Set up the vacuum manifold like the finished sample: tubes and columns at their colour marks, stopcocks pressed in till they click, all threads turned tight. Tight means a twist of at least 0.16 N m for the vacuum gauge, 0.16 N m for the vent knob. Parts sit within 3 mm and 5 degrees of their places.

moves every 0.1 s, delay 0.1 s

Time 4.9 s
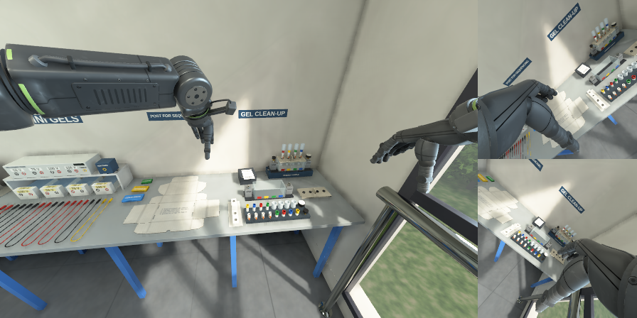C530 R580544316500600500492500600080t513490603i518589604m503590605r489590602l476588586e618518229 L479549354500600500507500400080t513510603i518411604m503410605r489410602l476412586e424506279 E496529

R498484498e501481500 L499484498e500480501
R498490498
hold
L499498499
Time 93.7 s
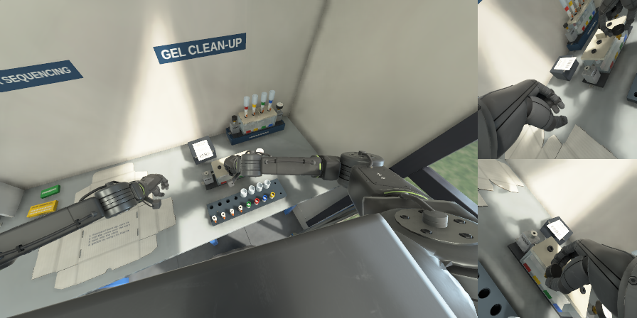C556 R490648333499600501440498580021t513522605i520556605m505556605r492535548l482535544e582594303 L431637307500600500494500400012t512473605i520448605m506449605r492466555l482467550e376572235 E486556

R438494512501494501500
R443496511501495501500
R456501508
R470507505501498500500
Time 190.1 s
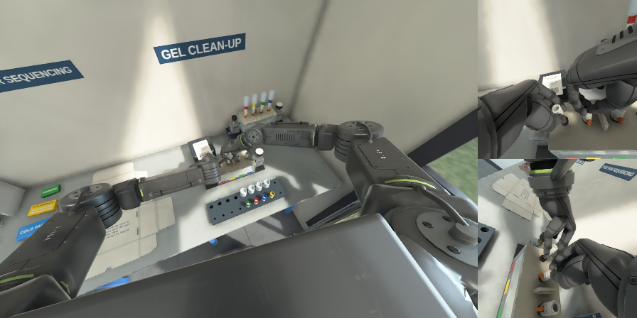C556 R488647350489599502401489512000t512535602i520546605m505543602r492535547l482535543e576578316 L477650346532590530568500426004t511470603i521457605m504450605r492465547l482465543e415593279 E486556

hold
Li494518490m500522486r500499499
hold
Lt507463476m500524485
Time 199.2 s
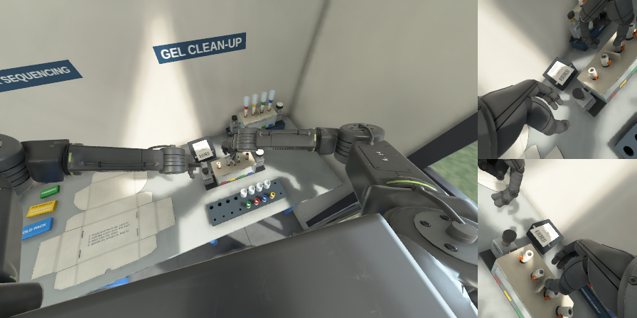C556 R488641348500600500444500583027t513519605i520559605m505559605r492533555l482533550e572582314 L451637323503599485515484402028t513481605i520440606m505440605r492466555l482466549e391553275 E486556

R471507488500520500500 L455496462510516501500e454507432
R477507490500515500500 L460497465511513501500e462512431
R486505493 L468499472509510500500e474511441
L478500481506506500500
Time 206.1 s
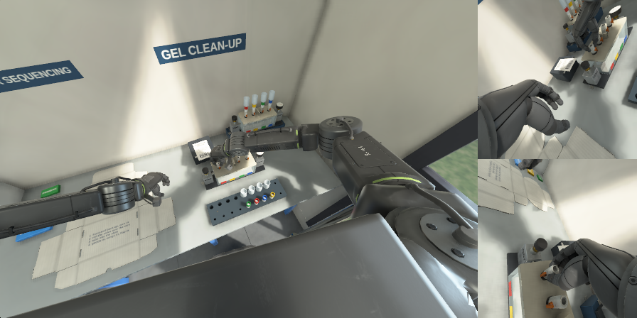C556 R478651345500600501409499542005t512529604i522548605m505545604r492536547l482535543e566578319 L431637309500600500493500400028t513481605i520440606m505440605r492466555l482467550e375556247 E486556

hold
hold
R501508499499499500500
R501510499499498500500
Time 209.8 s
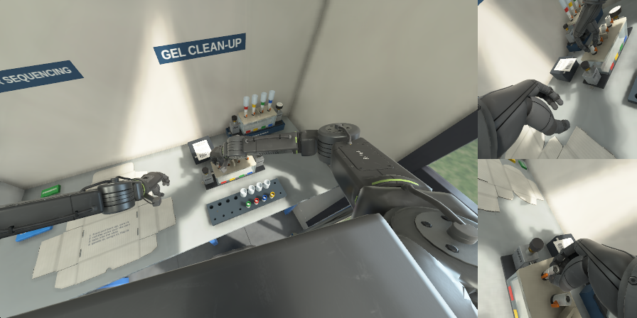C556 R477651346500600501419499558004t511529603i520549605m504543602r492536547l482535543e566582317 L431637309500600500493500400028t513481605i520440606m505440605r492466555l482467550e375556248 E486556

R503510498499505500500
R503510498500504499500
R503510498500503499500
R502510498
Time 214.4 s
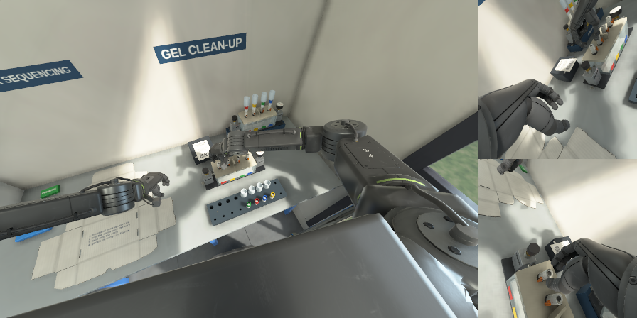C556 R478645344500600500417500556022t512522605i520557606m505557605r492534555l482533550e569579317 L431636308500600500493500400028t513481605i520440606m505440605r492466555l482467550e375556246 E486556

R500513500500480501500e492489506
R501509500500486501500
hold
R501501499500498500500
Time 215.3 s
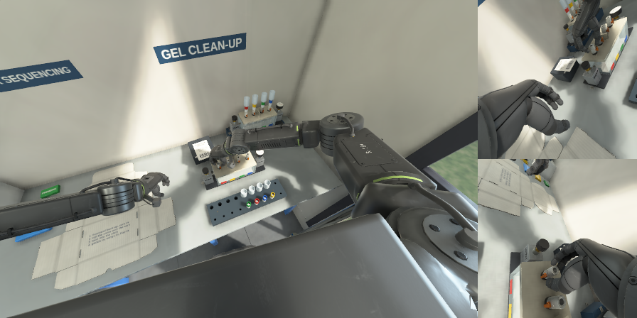C556 R478650345500600500406500535019t512523605i520555605m505556605r492534556l482533550e566576319 L431637308500600500493500400028t513481605i520440606m505440605r492466555l482467550e375557246 E486556

Rt500505500i500495500m500496500
Rt500505500i500495500m500496500
R501499498t500499500i499499500m500496500
Rm500495500
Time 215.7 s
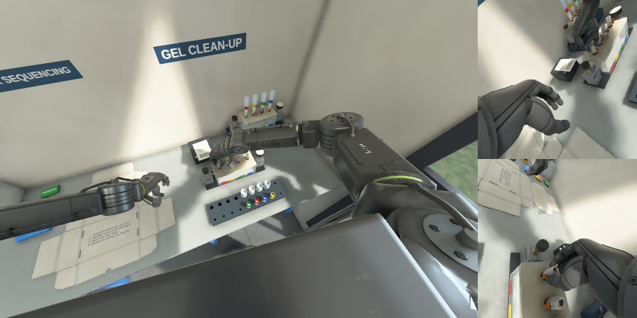C556 R478650345500600500406500535011t512527605i521550606m505551605r492534556l482533550e566576319 L431637308500600500493500400028t513481605i520440606m505440605r492466555l482467550e375557246 E486556

R501499499500501500500m500495500
R501500499500507500500m500495500
R501500499500514500500t501506499i500497499m500500499
R501500499500520500500t501508498i500496499m500500499r500500498l500500498
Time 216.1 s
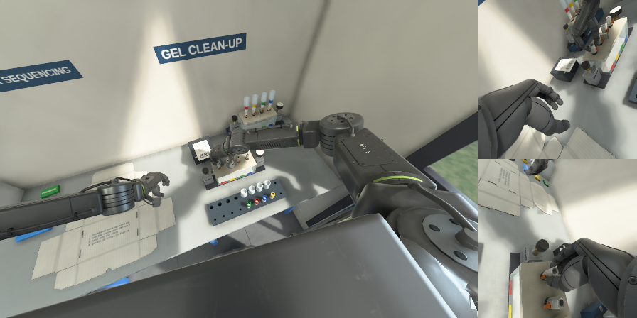C556 R478650345500600500407500537011t512524605i520550606m505546606r492534556l482533550e566576319 L431637308500600500493500400028t513481605i520440606m505440605r492466555l482467550e375557246 E486556

R501499499500521500500
R501499499501515500500m500498499r500500497l500500498
Rt500505499l500500498
Rr500500498
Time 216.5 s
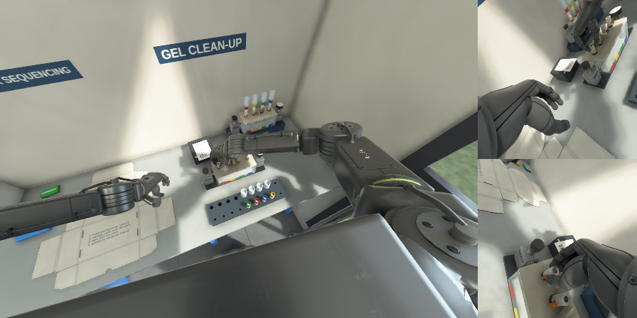C556 R478650345500600500418500557009t513527604i520550606m506548605r492534553l482533548e567581316 L431637308500600500493500400028t513481605i520440606m505440605r492466555l482467550e375557246 E486556

hold
hold
R501499499500504500500
R501499500500508500500
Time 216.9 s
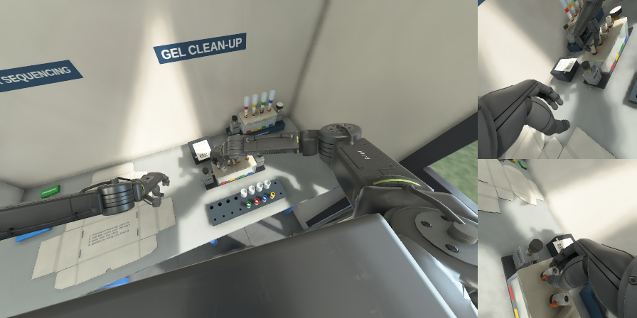C556 R478650345500600500419500558009t512526605i520549606m506548605r492534552l482533547e567582316 L431637308500600500493500400028t513481605i520440606m505440605r492466555l482467550e375557246 E486556

R501499500500508500500
hold
R501500499
hold
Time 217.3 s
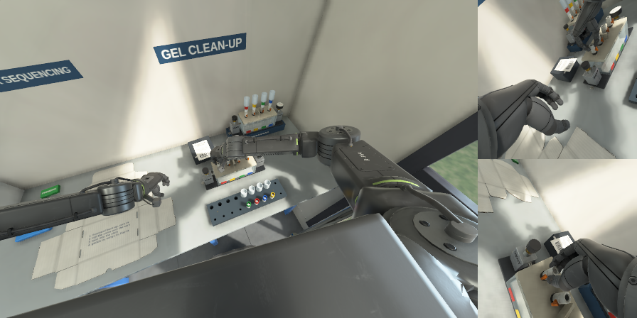C556 R478650345500600500423500564009t512526605i520549606m506548605r492534552l482533547e567583316 L431637308500600500493500400028t513481605i520440606m505440605r492466555l482467550e375557246 E486556

hold
Rt501503499i500498499m500499499
Rt500499500i500499500m500499500
Ri500501500m500501500
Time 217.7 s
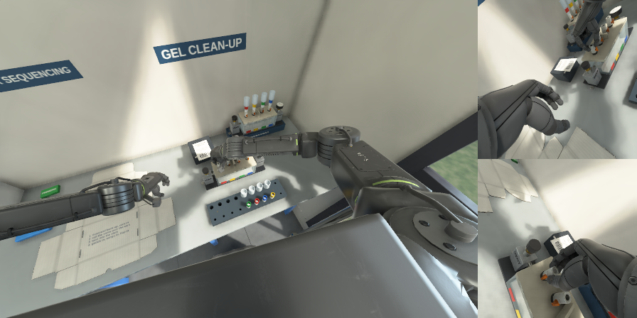C556 R478650345500600500424500564010t512526605i520549606m506548605r492534552l482533547e567583315 L431637308500600500493500400028t513481605i520440606m505440605r492466555l482467550e375557246 E486556

Rt500499500i500502500m500502500
Rt500498500i500503500m500503500
Rt500497500i500503500m500504500
Rt500496500i500506500m500506500r500500501l500500501
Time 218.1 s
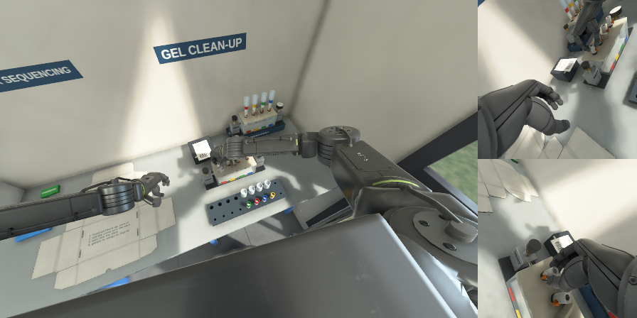C556 R478650345500600500423500564013t512524605i520551606m506549605r492534552l482533547e567583315 L431637308500600500493500400028t513481605i520440606m505440605r492466555l482467550e375557246 E486556

Rt500499500m500505500r500500502
Ri499503500r500500503l500499502
Rt501501500r500500502
Rr500500502l500500501
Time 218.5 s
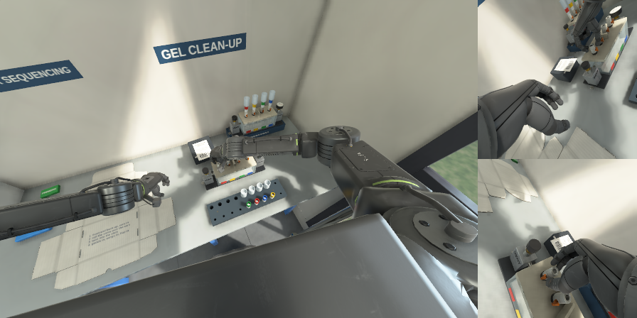C556 R478650345500600500423500564021t512522605i520557606m506555605r492534554l482533548e567583315 L431637308500600500493500400028t513481605i520440606m505440605r492466555l482467550e375557246 E486556

Rl501500501
hold
Rl500500501
R501496499
R501490499
R499486500
R497487502
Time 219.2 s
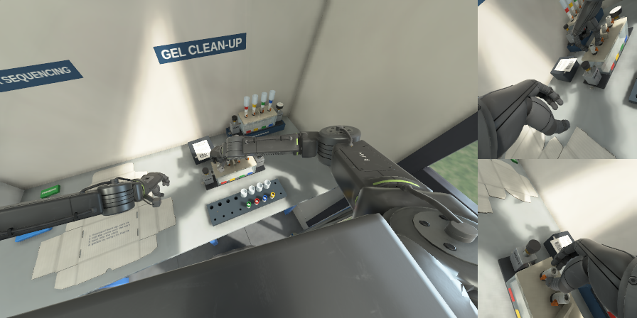C556 R478649345500600500423500564021t513522605i520557606m506556605r492534555l482532550e567583316 L431637308500600500493500400028t513481605i520440606m505440605r492466555l482467550e375557246 E486556

R494492504
R492497506
R492500506
hold
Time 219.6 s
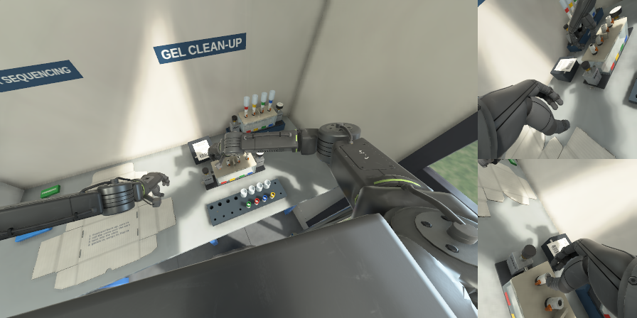C556 R476646347500600500424500564021t513522605i520557606m506556605r492534555l482532550e565581317 L431637308500600500493500400028t513481605i520440606m505440605r492466555l482467550e375557246 E486556

hold
hold
hold
R502502499e499499501
R503504499e500499501
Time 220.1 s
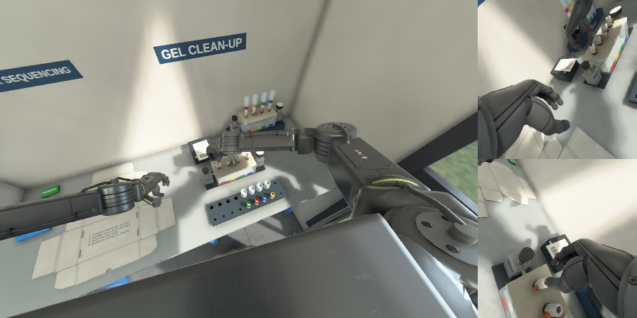C556 R475646347500600500423500564021t513522605i520557606m506556605r492534555l482532550e564581317 L431637308500600500493500400028t513481605i520440606m505440605r492466555l482467550e375557246 E486556

R503506499
R502507499
R502509499
R502510500t499498500
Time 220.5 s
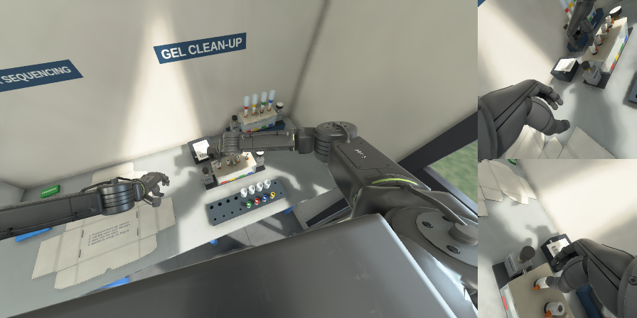C556 R475647347500600500423500564019t514524604i520557606m506556605r492534555l482532550e564581317 L431636309500600500493500400028t513481605i520440606m505440605r492466555l482467550e375556247 E486556

R502511500
R502512500t498496501
R502512500
R502513500t498495501
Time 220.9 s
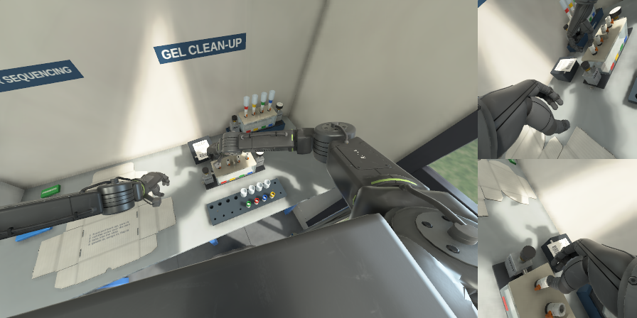C556 R475647348500600500423500564018t513525603i520557606m506556605r492534555l482532550e563582318 L431636309500600500493500400028t513481605i520440606m505440605r492466555l482467550e375557248 E486556

Rt498494502
hold
Rt498494502
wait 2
R502506499t498487502i500505500m500506500
R502500499t498486502
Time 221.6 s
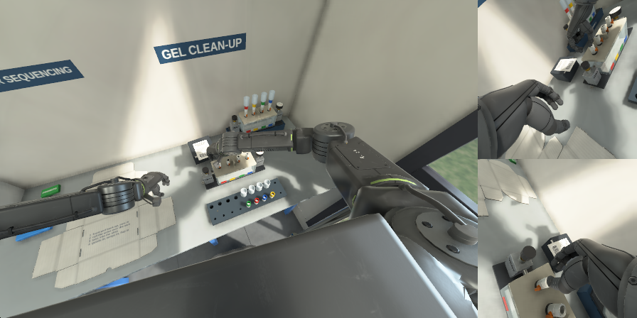C556 R475647348501600500423501564019t513524604i520557606m506556605r492534555l482532550e563582319 L431636309500600500493500400028t513481605i520440606m505440605r492466555l482467550e375557248 E486556

R503494498500500501500t498484502
R506488496t498484501
R514485489500498501500t498485500
R521484485501497501500t498486500
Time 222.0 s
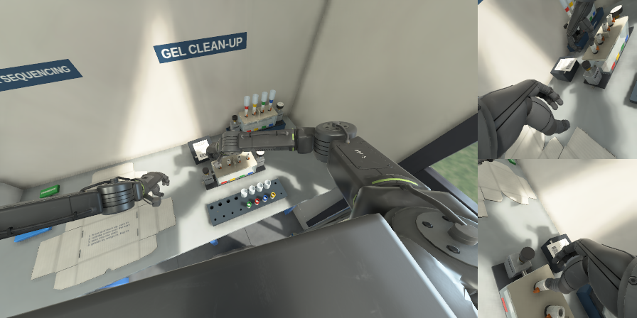C557 R476645346500600499423501564030t514518605i520561606m506561605r492534555l482532550e566580316 L432636308500600500493500400028t513481605i520440606m505440605r492466555l482467550e376556245 E486556

R519489488
Rt493486500
Rt489486500
Rt487487500
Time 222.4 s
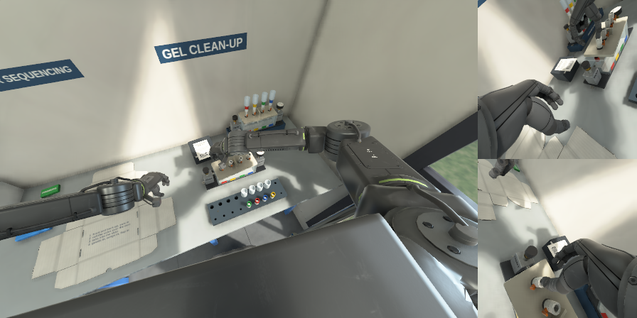C556 R479641344499600500422499563030t520518604i520561606m506561605r492534555l482532550e571579317 L432636309500600500493500400028t513481605i520440606m505440605r492466555l482467550e376556247 E486556

Rt485487500
R506502501t483487500
Rt481488499
R506502503t480488499
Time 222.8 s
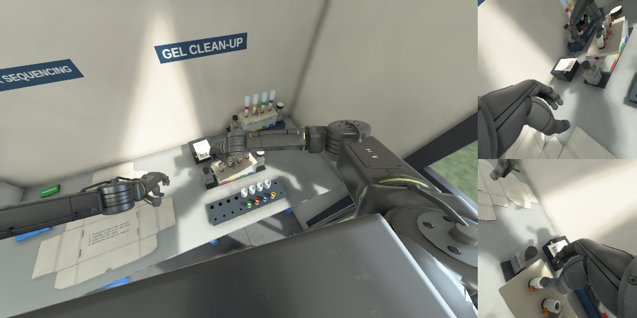C556 R480641343499600500422499563031t520518605i520561606m506561605r492534555l482532550e571579317 L432636309500600500493500400028t513481605i520440606m505440605r492466555l482467550e376556247 E486556

R504503505t479488498
R503503508t478487498
R502504510t478486498
R502504512t478485498
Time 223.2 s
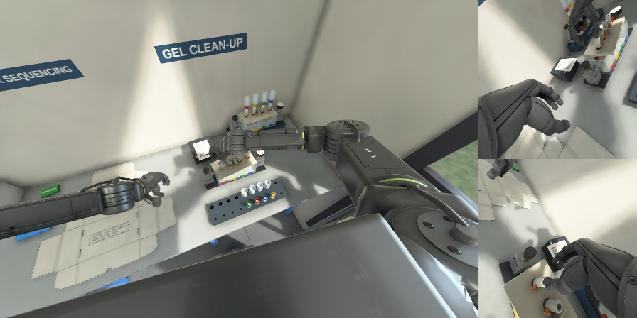C556 R479641345499600499422499563028t516520604i520561606m506562605r492534555l482532550e570579317 L432636309500600500493500400028t513481605i520440606m505440605r492466555l482467550e376556247 E486556

R502504512t478484498
R503505511t479483498e492495504
R503505509e493496503
R504505507t480481497e494498502
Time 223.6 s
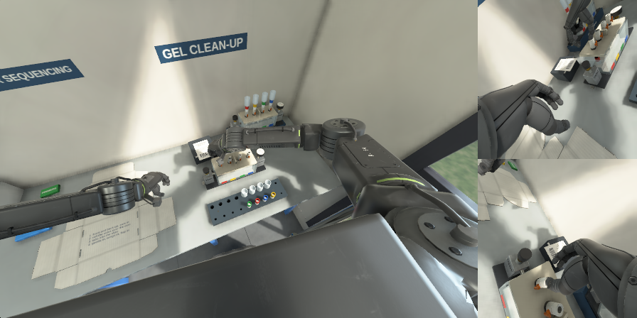C556 R477642348499600499422499563027t513522604i520561606m506562605r492534555l482532550e568578318 L432636309500600500493500400028t513481605i520440606m505440605r492466555l482467550e376556247 E486556

R504505505t480480497e496501500
Rt481480497
Rt482479497
Rt482478497
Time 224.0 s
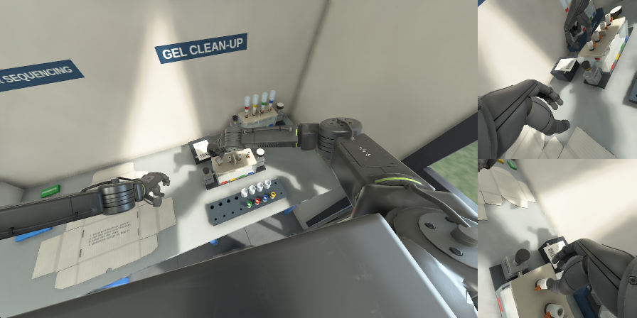C556 R476643349499600499422499563029t512520604i520561606m506562605r492534555l482532550e567579318 L432637309500600500493500400028t513481605i520440606m505440605r492466555l482467550e377557247 E486556

hold
Rt482479497
hold
Rt483480497
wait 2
Rt483481497
hold
Rt483482497
hold
Rt483483497
R506503501
R505504500t483484497
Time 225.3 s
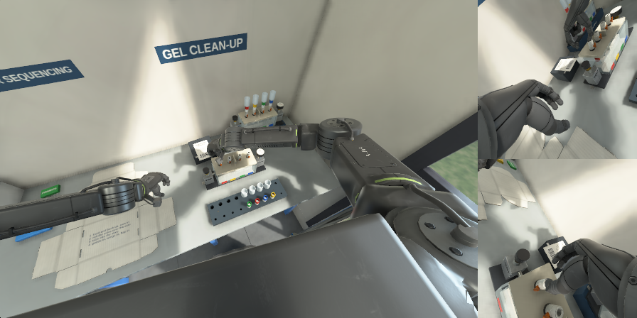C556 R476643349499600499422499563030t513519604i520561606m506562605r492534555l482532550e567579318 L432637309500600500493500400028t513481605i520440606m505440605r492466555l482467550e376557247 E486556

R503506500t482485497
R503506499t482486497
R502506499t484486497
R503506499
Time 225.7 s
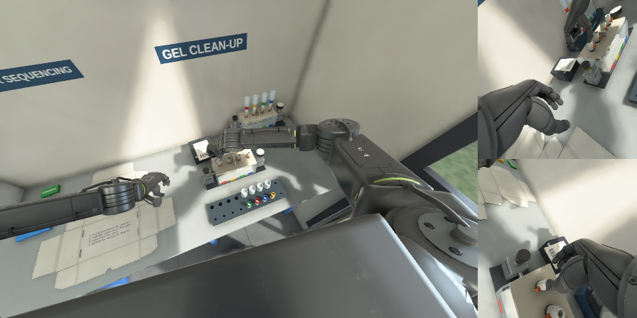C556 R475644349499600499422499563030t511519603i520561606m506562605r492534555l482532550e566579318 L432637309500600500493500400028t513481605i520440606m505440605r492466555l482467550e376557247 E486556

R501504499t496494499
R498502498t510507503
R497500498t513510503
R497499498t510509502
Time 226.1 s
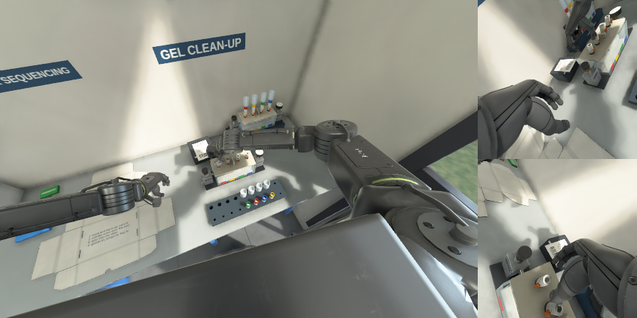C556 R474646348499600500422500562038t504511603i520561606m506562605r492534555l482532550e563580317 L431637308500600500493500400028t513481605i520440606m505440605r492466555l482467550e375557246 E486556

hold
Rt505505500
R500500499t505504500
Rt505504500
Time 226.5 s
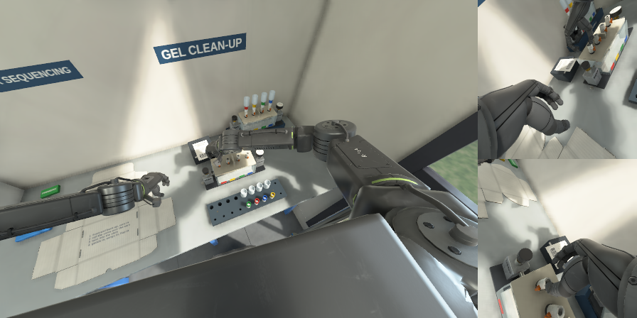C556 R474646349499600500422500562033t510515604i520561606m506562605r492534555l482532550e563580318 L431637308500600500493500400028t513481605i520440606m505440605r492466555l482467550e375557246 E486556

hold
Rt504504500
hold
Rt505505500
hold
R500498498500500500500
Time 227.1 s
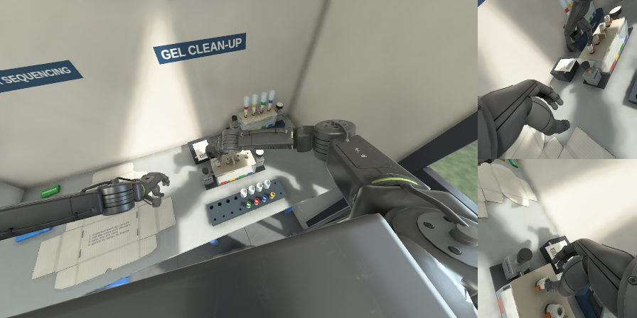C556 R474646349500600500422500562032t512517604i520561606m506562605r492534555l482532550e563580318 L431637308500600500493500400028t513481605i520440606m505440605r492466555l482467550e375557246 E486556

R500496498
R500493499t504504500
R500491499t502503500
R501490499t498498500
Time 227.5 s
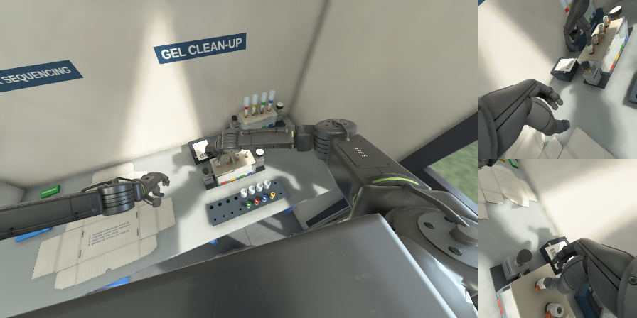C556 R474644348500600500422500562028t516521604i520561606m506562605r492534555l482532550e564579318 L431637308500600500493500400028t513481605i520440606m505440605r492466555l482467550e375557246 E486556

R507493500500498500500t497497500
R515496501500496500500t497497500
R525500502500493500500
R532502502500491500500t499499500
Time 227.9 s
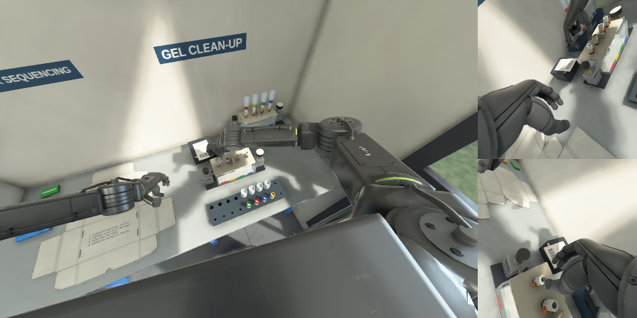C556 R477642349500600500420500560030t514518604i520561606m506562605r492534555l482532550e565578318 L431637308500600500493500400028t513481605i520440606m505440605r492466555l482467550e375557246 E486556

R532503502500491500500
R528502501500493500500
R519506501500495500500
R510511500
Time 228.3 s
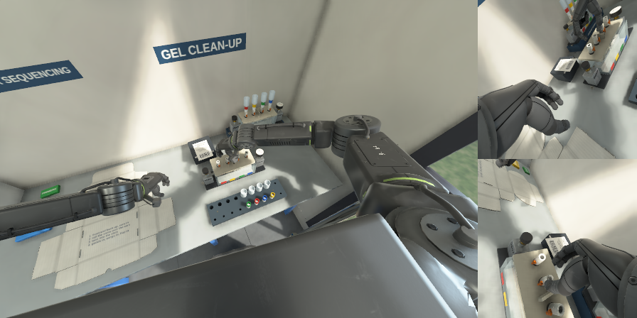C556 R486643350500600500415500552031t513518604i520561606m506562605r492534555l482532550e574575317 L431637308500600500493500400028t513481605i520440606m505440605r492466555l482467550e375557246 E486556

R504515500
R501516499
R500512498
hold
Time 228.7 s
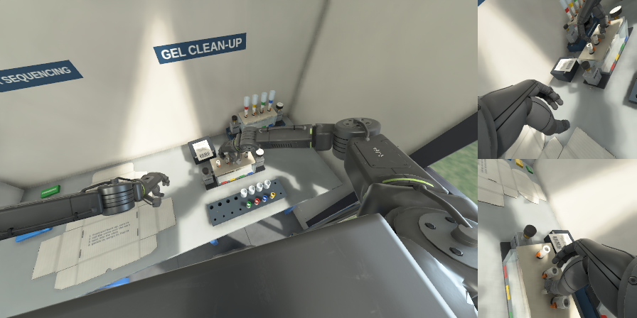C556 R488648350500600500414500551031t513518604i520561606m506562605r492534555l482532550e575577316 L431637308500600500493500400028t513481605i520440606m505440605r492466555l482467550e375557246 E486556

hold
R501500499
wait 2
R500499500t500504500i500495500m500496500e497496503
R500499501t500505500i500494500m500495500
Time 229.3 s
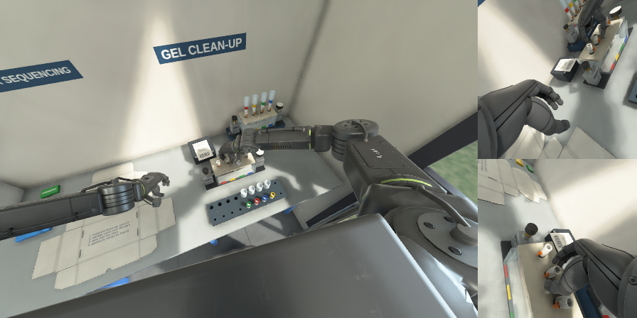C556 R488650350500600500414500551031t513518604i520561606m506562605r492534555l482532550e574578316 L431637308500600500493500400028t513481605i520440606m505440605r492466555l482467550e375557246 E486556

R499499501i500494500
R500499501t500504500i500494499m500495500
Rt499504500i500494499m500495500
Ri500494500m500495500
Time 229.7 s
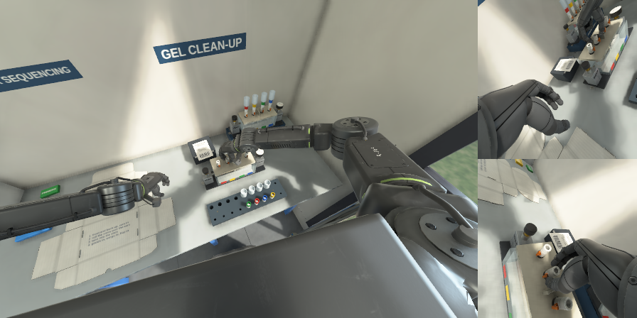C556 R488649350500600500414500551020t513522604i520555606m506556605r492534555l482532550e574577316 L431636308500600500493500400028t513481605i520440606m505440605r492466555l482467550e375556246 E486556

Rt500504500m500495500
Rt500504500i500499500m500495500
R500499499500500499500t500505500i500501500m500495500
R500498498500501498500t500503499i500497499m499499499
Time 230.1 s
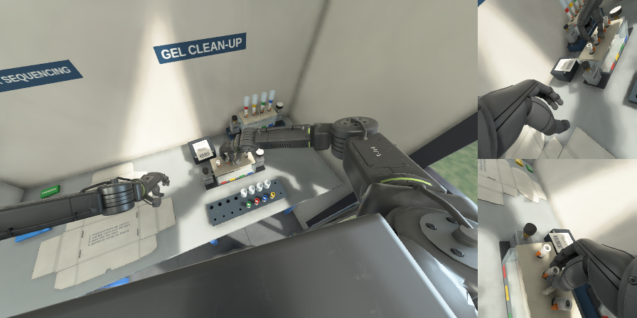C556 R488649350500600500414500551011t513526605i520550606m506550605r492534555l482532550e574577316 L431636308500600500493500400028t513481605i520440606m505440605r492466555l482467550e375556246 E486556

R500498497501501497500t501510497i499493498m499496498r500500498l501501499
R501497496t501511496m499495497l501500498
R502497495500501498500t501510497m500496498r500500497l501500498
R503497494t501511496i499494498m500495497l500500498
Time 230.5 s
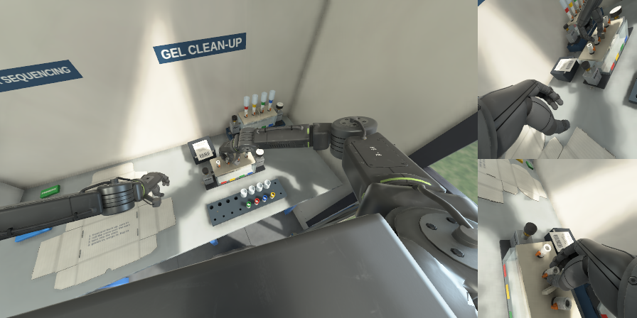C556 R488649350503600501414502551009t513528604i520549605m505549605r492534554l482533548e573576316 L431637308500600500493500400028t513481605i520440606m505440605r492466555l482467550e375556246 E486556

R503498493t501513496i499493498r500500498l500500498
R503499493500501500500r500500498
R502499494i498492497m500494497r500500498l501501498
R502499495500501500500t501515495i498491497m500493497r500500498
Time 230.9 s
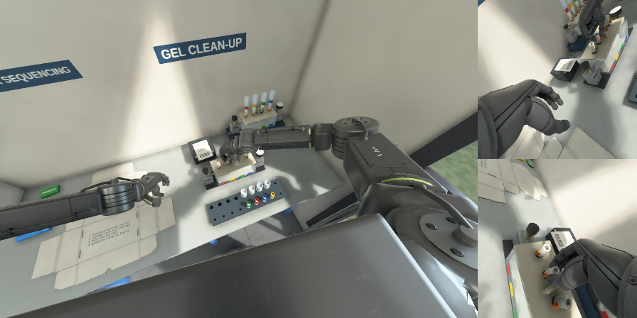C556 R489649348503600500415503553008t513528604i520549606m505549605r492533551l482533546e575577316 L431636308500600500493500400028t513481605i520440606m505440605r492466555l482467550e375556246 E486556

Rt502517494m500492497r500500498l500500498
Rt502518493i498490496r500500498l500500498
Rt501517493r500501498
Rm499491496l500501499
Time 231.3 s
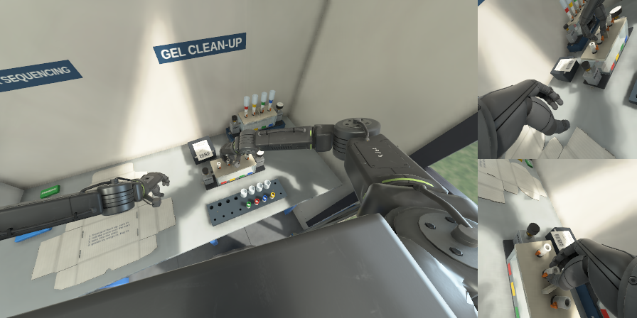C556 R489649347503600500415503553008t513529604i520549605m505549605r492534549l482534544e575577316 L431637308500600500493500400028t513481605i520440606m505440605r492466555l482467550e375556246 E486556

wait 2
R502499499499501500500r499501499l500501499
R502500500498502499500
R502501501497502498500
R500502501497501497500
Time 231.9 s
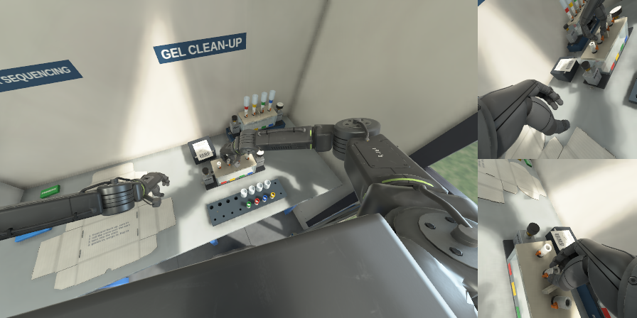C556 R489649348504600498416504554007t512529604i520549605m504549605r491535547l482535543e574577316 L431636308500600500493500400028t513481605i520440606m505440605r492466555l482467550e375556246 E486556

R499503500497500496500
R499503500497500496500
R499502499
R500501499
